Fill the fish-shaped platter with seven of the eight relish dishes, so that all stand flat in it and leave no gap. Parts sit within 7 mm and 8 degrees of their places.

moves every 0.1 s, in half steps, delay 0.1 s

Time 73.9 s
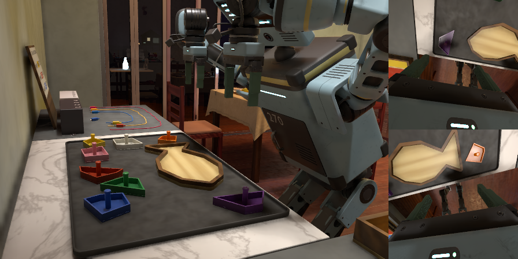C514 R500532541500600499466501594110e496494616 L526529443499600500466500594110e599485419

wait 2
L502500496
L504498491500498500500
L508496484499494502500
L512496479497492501500e521498499
L518496473497492501500e525496499
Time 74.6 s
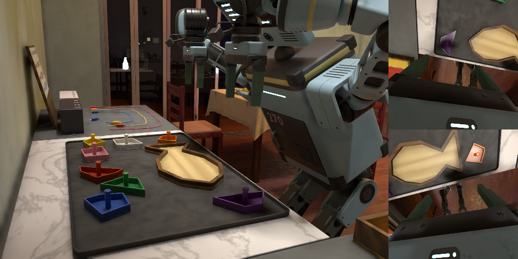C514 R500532541500600499466501594110e496494616 L527529441499600500463500593110e601486419

L519494469498490504500e530500497
L522494464498488504500e534504494
L527496460499488502500e537506493
L531496455499486502500e541506493
L535498455498484504500e546510493
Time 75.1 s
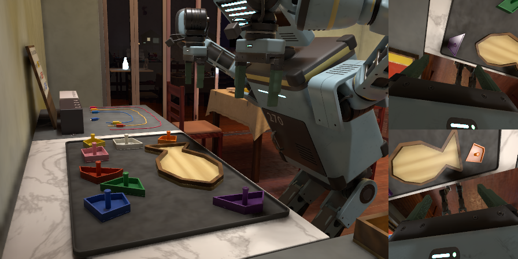C514 R500532541500600499466501594110e496494616 L533528432497600498454500589110e609486418

L538500454498484504500e548514493
L541502453501484503500e548518493
L544506452503484504500e550520493
L545510453503484504500e551526492
L546514456503484504500e549532491
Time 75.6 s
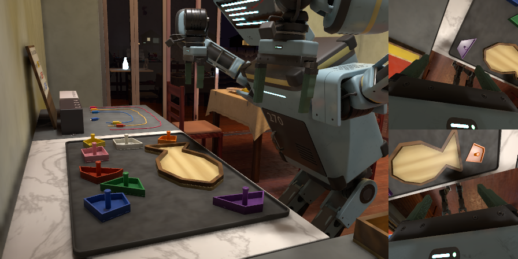C514 R500532541500600499466501594110e496494616 L544528419493600498441497581110e622490416

L544520459505484503500e546536492
L542526465507486504500e543540490
L537530469510486503500e538544490
L535534475510488503500e534546490
L529540481510492503500e529550490
